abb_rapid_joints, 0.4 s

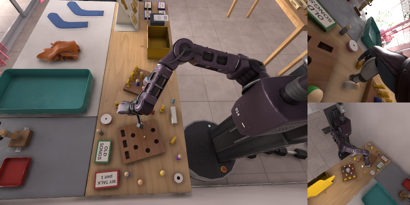R joints 105 21 -127 81 66 -65 83, 622 -140 74, -4 -23 -97, 96 -27 2, 32, tips 13 9 104, 13 70 105, 6 37 62, -9 34 56, -18 33 50. Torso joints 550. Camera 554 181 775, -10 -46 -88, -99 14 4
MoveAbsJ [104.9,20.5,-127.1,80.9,66.0,-64.9,82.7], vmax, fine, tool0;
g_MoveTo 32.2;
Set_thumb [13.2,8.8,104.5];
Set_index [12.8,70.1,105.3];
Set_middle [5.5,37.0,61.9];
Set_ring [-8.7,33.6,55.7];
Set_little [-18.4,32.8,49.9];
Set_torso [550.3];

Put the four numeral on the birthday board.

MoveAbsJ [99.2,6.6,-131.9,58.0,67.5,-72.1,60.0], vmax, fine, tool0;
g_MoveTo 32.0;
Set_thumb [13.2,8.9,104.5];
Set_index [12.8,70.3,105.3];
Set_middle [5.6,37.1,61.9];
Set_ring [-8.8,33.5,55.7];
Set_little [-18.1,32.7,49.9];
